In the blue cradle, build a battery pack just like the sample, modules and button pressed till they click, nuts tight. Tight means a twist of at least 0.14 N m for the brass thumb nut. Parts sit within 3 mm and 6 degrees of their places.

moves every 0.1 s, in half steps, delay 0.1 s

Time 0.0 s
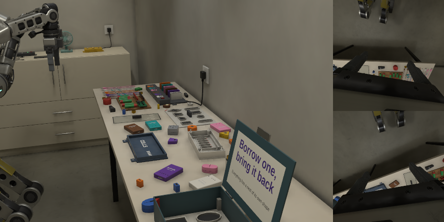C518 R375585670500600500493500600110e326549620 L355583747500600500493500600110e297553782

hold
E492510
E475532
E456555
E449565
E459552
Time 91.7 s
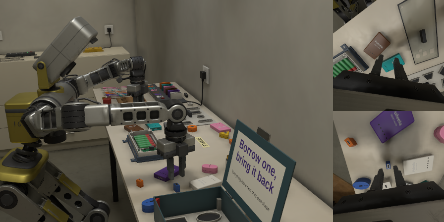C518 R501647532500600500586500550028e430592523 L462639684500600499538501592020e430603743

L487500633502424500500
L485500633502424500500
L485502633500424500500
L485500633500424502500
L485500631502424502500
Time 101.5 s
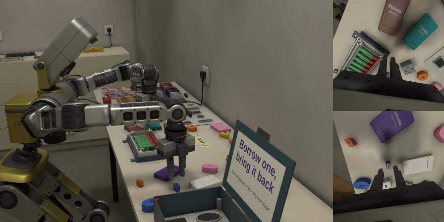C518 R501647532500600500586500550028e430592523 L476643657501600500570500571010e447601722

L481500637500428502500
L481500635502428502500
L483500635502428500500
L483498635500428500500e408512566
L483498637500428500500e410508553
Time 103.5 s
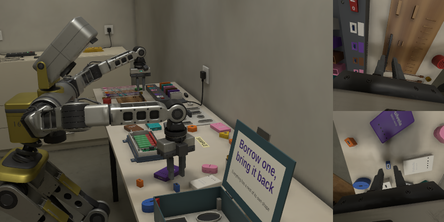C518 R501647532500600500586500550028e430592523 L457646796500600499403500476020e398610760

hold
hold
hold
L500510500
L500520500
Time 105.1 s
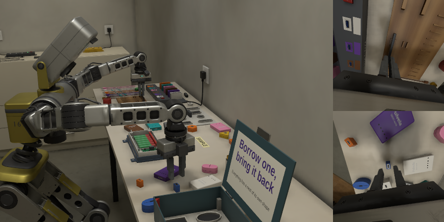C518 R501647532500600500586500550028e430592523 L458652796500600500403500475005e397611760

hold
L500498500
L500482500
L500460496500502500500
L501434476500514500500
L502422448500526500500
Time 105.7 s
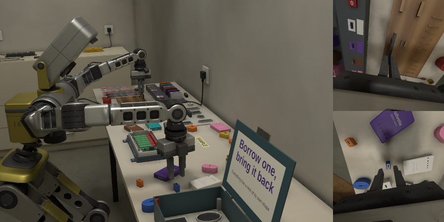C518 R501647532500600500586500550028e430592523 L458647795500600500403500477005e397611760

L503446412500546500500
L501480382500562500500
L501498368500568502500
L501502364498570502500
L503502362498570502500
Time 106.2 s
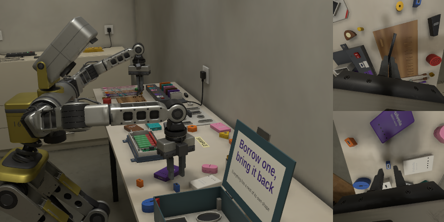C518 R501647532500600500586500550028e430592523 L458637767500600501404500527005e393611761

L503502362498570500500
L505502362496572500500
L505502364496572502500e538490491
L503502364498570502500e552486488
L503500362498570500500e563484482
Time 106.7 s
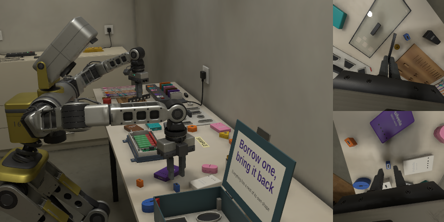C518 R501647532500600500586500550028e430592523 L459637730500600501441499581005e398610760

L503502362498572500500
L503502362498572500500
L505502362498570502500
L505500364498570502500e596478440
L503500364498570500500e589472433
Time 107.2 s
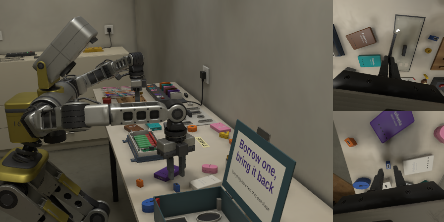C518 R501647532500600500586500550028e430592523 L460637693500600501504500600005e419606751

L503500364498570500500e587466419
L503500364498570500500e585472407
L503500364498568500500e578480397
L503502366500568500500
L505500366500570498500
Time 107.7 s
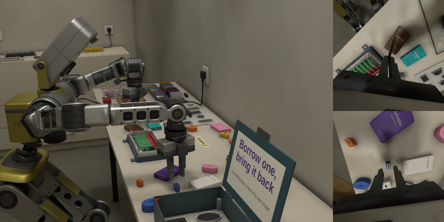C518 R501648532500600500586500550028e430592523 L461637657499600500564500577005e443599728

L505500364498570500500
L503504370498566500500
L502522402498552500500
L504536438498534498500
L503534472
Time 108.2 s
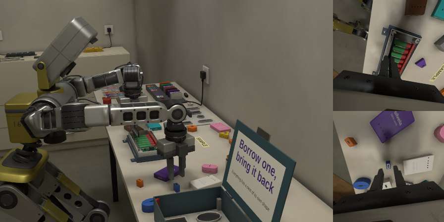C518 R501647531500600500586500550028e430592523 L461640625499600501596500529005e455599697

L502520490498504500500e502506494
Le500500502
L502502502
hold
hold
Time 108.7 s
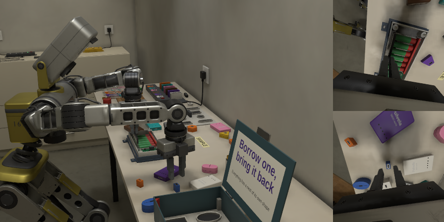C518 R501647532500600500586500550028e430592523 L461644623500600500597500525005e455601694

L500508500
L498516502
L498520502
L500518502
L502512500
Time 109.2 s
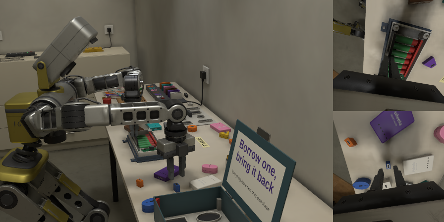C518 R501647532500600500586500550028e430592523 L461647623500600500597500525005e456603694

L504506500
L504504500
L502506500
L500506500
L500506502
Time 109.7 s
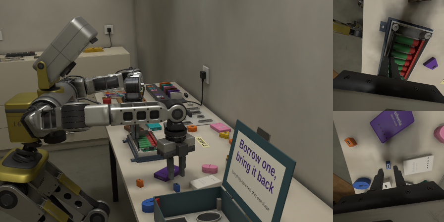C518 R501647532500600500586500550028e430592523 L462649623500600500597500525005e456604694

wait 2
L500500500
hold
L500500500502500500510
L500500500502502500505
hold
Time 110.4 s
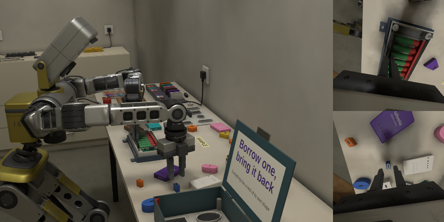C518 R501647532500600500586500550028e430592523 L462650623500600500597500525006e456604694

hold
L500496500
L500482500
L502468508498496500500
L508468544500478500500
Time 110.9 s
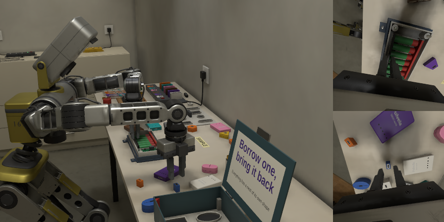C518 R501647532500600500586500550028e430592523 L462648623500600500597500525010e456603694

L513478588500458500500e483486581
L518488615500448500500
L521496625500442500500
L521500627500440500500
L521500629500440500514
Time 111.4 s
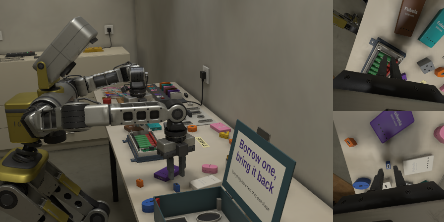C518 R501647532500600500586500550028e430592523 L466643646500600500581500559010e450602716

L521498629502442500500e438502594
L521498627502442502500
L521498627500440502500
L521498629500440500500
L521498629502440500500
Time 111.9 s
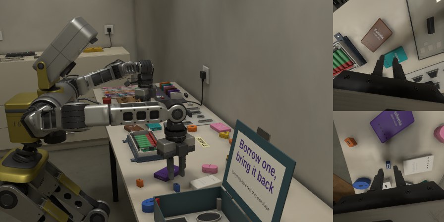C518 R501647532500600500586500550028e430592523 L471643682500600499537501593024e433604741

L521498627502442500500
L521500627502442500500
L521500627500440500500e453502528
L521498629500440500500e459498522
L521498629502442500500
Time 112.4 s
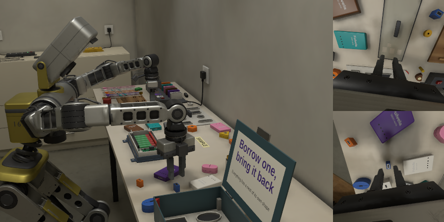C518 R501647532500600500586500550028e430592523 L478643720500600499475501597024e415607754

L521498627502442500500
L521502621502444500500
L516514595502454500500
L512524564502470500500
L507524532502486498500
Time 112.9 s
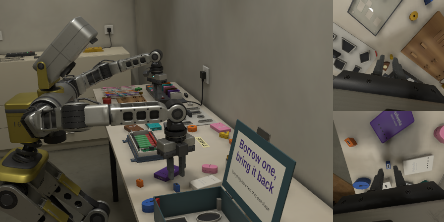C518 R501647532500600500586500550028e430592523 L482643749500600499435500576024e413608755

L504516510
L500508500
L500502498
L500500498500500500500
hold
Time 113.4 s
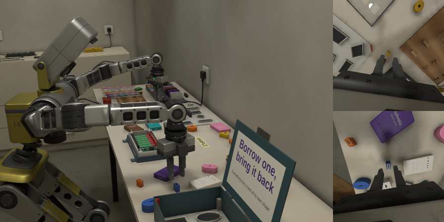C518 R501647532500600500586500550028e430592523 L483647753500600500430500571024e412609755

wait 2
L500514498
L500528496
L500534498
L500532498
L500522498
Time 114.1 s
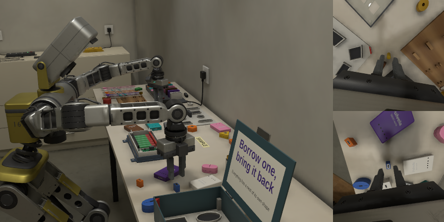C518 R501647532500600500586500550028e430592523 L483652753500600500430500571024e412610755

L500512500
hold
hold
hold
L500500500500500500476
hold
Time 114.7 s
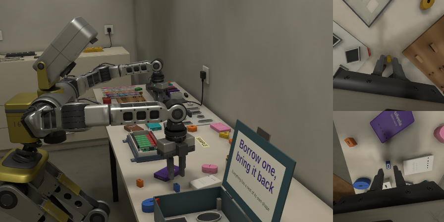C518 R501647532500600500586500550028e430592523 L483655753500600500430500571024e411611756

hold
hold
L500492500
L500476500
L500448492500502500500
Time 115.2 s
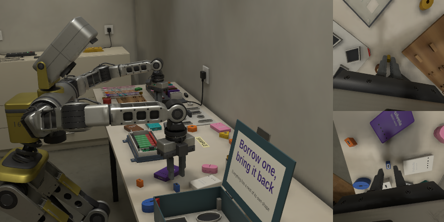C518 R501647532500600500586500550028e430592523 L483654753500600500430500571011e411611755

L497420476500506500500e510472494
L496422444500514500500
L494452406500524502500
L492482382500530502500
L491494372500532500500
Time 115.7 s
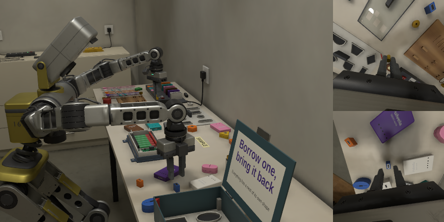C518 R501647532500600500586500550028e430592523 L482638737500600500440500580011e414606754

L491498370498532500500e533492481
L491502370498532500500e541488474
L491502370498532500500e547488468
L491500370498534500500e556490458
L491500372500534500500e560488450
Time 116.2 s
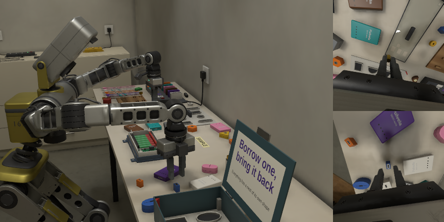C518 R501647532500600500586500550028e430592523 L479638702500600500467500594011e424604748

L491500372500532502500e562488442
L491500372498532500500e562488434
L491500370498532500500e561488424
L491500372500532500500e559490416
L491500372500532500500e554488406
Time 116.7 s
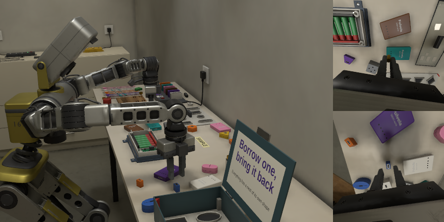C518 R501647532500600500586500550028e430592523 L477638667500600501498499600011e441600731

L491500372498532500500e546488402
L491500372498534500500e538490398
L493500372498534500500e532492389
L493500372498532498500e524494383
L491500372498532498500e513494379
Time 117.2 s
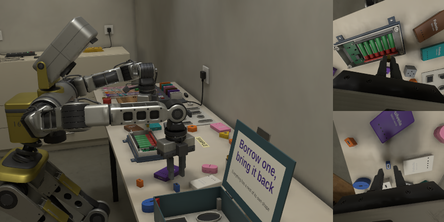C518 R501647532500600500586500550028e430592523 L474638632499600500529500596011e453597703

L491500372500532498500e501494378
L492512394500528500500e494502400
L495534430498518500500
L501540466498508500500
L502528488
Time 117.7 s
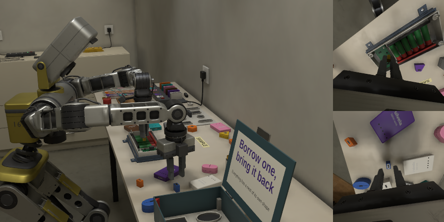C518 R501648532500600500586500550028e430592523 L472643605499600500550500587011e454598675

L500514500
L500504502
hold
hold
L502504500
L504508500
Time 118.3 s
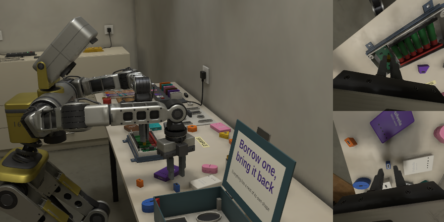C518 R501647532500600500586500550028e430592523 L472645605500600500550500586011e454600674

L502516502
L500520502
L500522500
L500520500
L500522500
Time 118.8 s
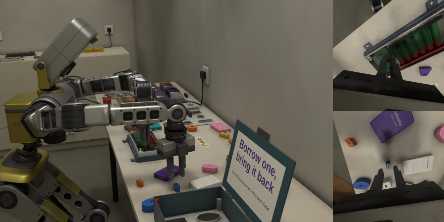C518 R501647532500600500586500550028e430592523 L473649605500600500550500586011e455602674

L500530500
L500532498
L498532500
L498528500
hold
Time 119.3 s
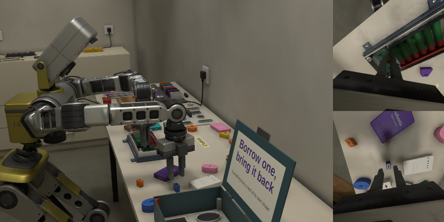C518 R501647532500600500586500550028e430592523 L473650605501600499550501587011e455603674

hold
hold
L498518500
L498514500
L498510500
L498506500
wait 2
L500500500
L500492502500498500500
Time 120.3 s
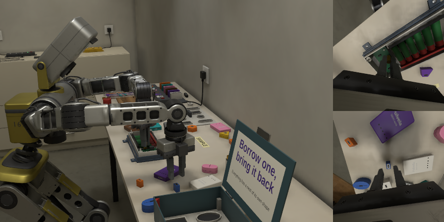C518 R501647532500600500586500550028e430592523 L473650605500600500550500586011e455603674

L500486500498488496500
L500486500498478492500
L498490500498470490500
L498494498496468490500e498482510
L498496498496468490500
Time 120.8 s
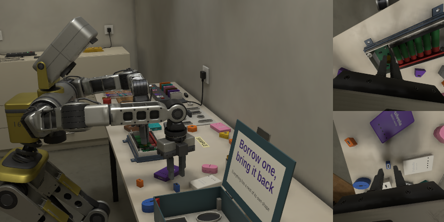C518 R501647532500600500586500550028e430592523 L473647605506600498534500594011e455601676

L498498500498472492500
L498500500500484496500
L500500500500494498500
hold
hold
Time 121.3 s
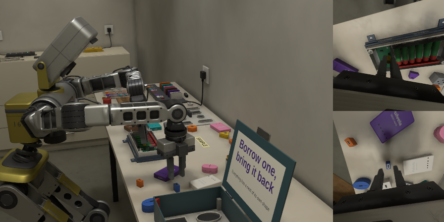C518 R501647532500600500586500550028e430592523 L473647605511599498518500598011e454599676

L500508500
L500514500
L500516500
L500514500
L500512500
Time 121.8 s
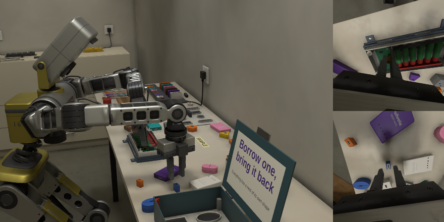C518 R501647532500600500586500550028e430592523 L473650605511599498518500598011e455600677

L500510500
hold
hold
hold
L500506500
L500510500
